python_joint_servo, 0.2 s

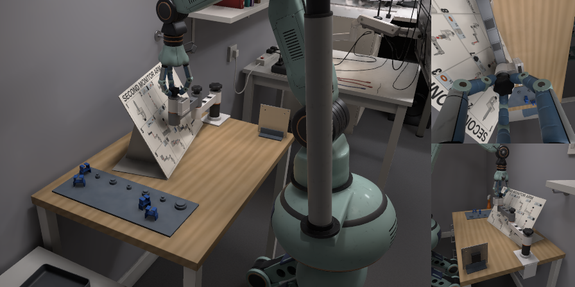R joints 8 10 97 1 63 -146, 449 -68 1028, 0 -1 -100, -74 68 0, 28, tips 0 -21 146, 21 10 146, -19 12 146. Torso joints 225. Base. Camera -214 1012 1529, 37 -79 -48, -89 -45 5
arm.servo_j([0.145, 0.183, 1.700, 0.014, 1.091, -2.547])
arm.gripper.move(0.028)
arm.move_thumb(0.000, -0.021, 0.146)
arm.move_index(0.021, 0.010, 0.146)
arm.move_middle(-0.019, 0.012, 0.146)
torso.move(0.225)
base.move(0.000, 0.000, 0.000)

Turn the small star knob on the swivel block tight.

arm.servo_j([0.144, 0.180, 1.701, 0.015, 1.091, -2.081])
arm.gripper.move(0.013)
arm.move_thumb(0.000, 0.004, 0.132)
arm.move_index(-0.014, -0.008, 0.122)
arm.move_middle(0.013, -0.007, 0.123)
